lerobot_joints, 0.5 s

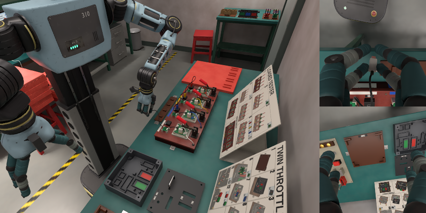R joints 79 79 -72 113 -89 97 123, 418 -359 339, 0 0 -100, 0 100 0, 112, tips 19 -66 131, 19 66 131, -19 66 131, -19 -66 131. L joints 58 46 -104 119 58 -71 0, 273 133 71, -13 -2 -99, -17 99 0, 4, tips 18 10 131, 19 -10 131, -19 -14 132, -19 13 132. Torso joints 838. Base. Camera 787 -400 707, -48 60 -64, 81 59 -5
{"right_j1.pos": 79.3, "right_j2.pos": 79.3, "right_j3.pos": -72.2, "right_j4.pos": 112.8, "right_j5.pos": -89.0, "right_j6.pos": 97.4, "right_j7.pos": 123.2, "right_grip.pos": 100, "right_thumb_x.pos": 18.6, "right_thumb_y.pos": -65.8, "right_thumb_z.pos": 131.2, "right_index_x.pos": 18.6, "right_index_y.pos": 65.7, "right_index_z.pos": 131.2, "right_middle_x.pos": -18.6, "right_middle_y.pos": 65.7, "right_middle_z.pos": 131.2, "right_ring_x.pos": -18.6, "right_ring_y.pos": -65.7, "right_ring_z.pos": 131.2, "left_j1.pos": 57.6, "left_j2.pos": 45.9, "left_j3.pos": -104.4, "left_j4.pos": 118.8, "left_j5.pos": 58.0, "left_j6.pos": -70.6, "left_j7.pos": -0.1, "left_grip.pos": 4, "left_thumb_x.pos": 18.3, "left_thumb_y.pos": 10.2, "left_thumb_z.pos": 131.0, "left_index_x.pos": 18.6, "left_index_y.pos": -10.1, "left_index_z.pos": 131.1, "left_middle_x.pos": -18.6, "left_middle_y.pos": -13.5, "left_middle_z.pos": 132.2, "left_ring_x.pos": -18.6, "left_ring_y.pos": 13.5, "left_ring_z.pos": 132.3, "t1.pos": 837.7, "forward.pos": 0.0, "left.pos": 0.0, "turn_left.pos": 0.0}

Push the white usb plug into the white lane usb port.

{"right_j1.pos": 79.2, "right_j2.pos": 79.3, "right_j3.pos": -72.3, "right_j4.pos": 112.8, "right_j5.pos": -89.0, "right_j6.pos": 97.4, "right_j7.pos": 123.2, "right_grip.pos": 100, "right_thumb_x.pos": 18.6, "right_thumb_y.pos": -65.8, "right_thumb_z.pos": 131.2, "right_index_x.pos": 18.6, "right_index_y.pos": 65.7, "right_index_z.pos": 131.2, "right_middle_x.pos": -18.6, "right_middle_y.pos": 65.7, "right_middle_z.pos": 131.2, "right_ring_x.pos": -18.6, "right_ring_y.pos": -65.7, "right_ring_z.pos": 131.2, "left_j1.pos": 59.7, "left_j2.pos": 45.3, "left_j3.pos": -106.3, "left_j4.pos": 123.3, "left_j5.pos": 34.1, "left_j6.pos": -75.6, "left_j7.pos": 11.5, "left_grip.pos": 4, "left_thumb_x.pos": 18.3, "left_thumb_y.pos": 10.4, "left_thumb_z.pos": 131.1, "left_index_x.pos": 18.6, "left_index_y.pos": -10.5, "left_index_z.pos": 131.1, "left_middle_x.pos": -18.6, "left_middle_y.pos": -4.3, "left_middle_z.pos": 129.3, "left_ring_x.pos": -18.6, "left_ring_y.pos": 4.2, "left_ring_z.pos": 129.3, "t1.pos": 838.2, "forward.pos": 0.0, "left.pos": 0.0, "turn_left.pos": 0.0}
